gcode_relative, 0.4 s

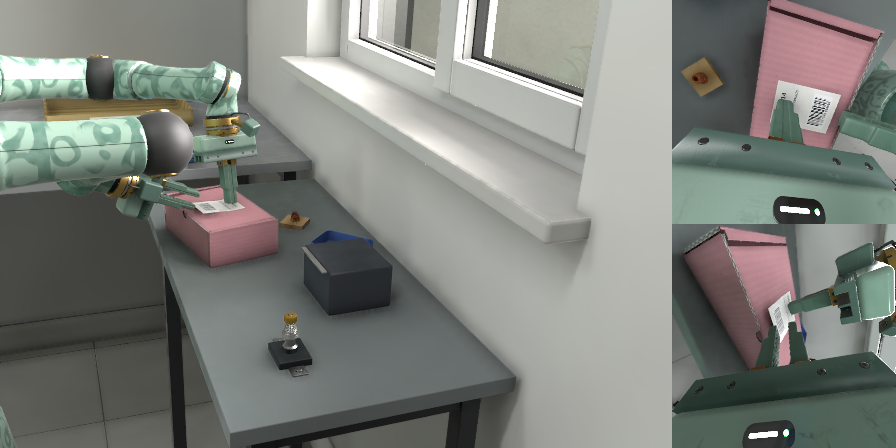R 510 114 856, 89 18 -42, 41 9 91, 14. L 591 135 844, 4 -21 -98, -98 -21 0, 0. Base. Camera 286 -1178 1345, 34 86 -38, 93 -36 4

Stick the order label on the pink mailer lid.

T1 G91 G1 X-37.1 Y-7.9 Z16.0
T2 G91 G1 X-5.9 Y-0.7 Z12.9 A0.0 B-0.2 C0.0 S0.0
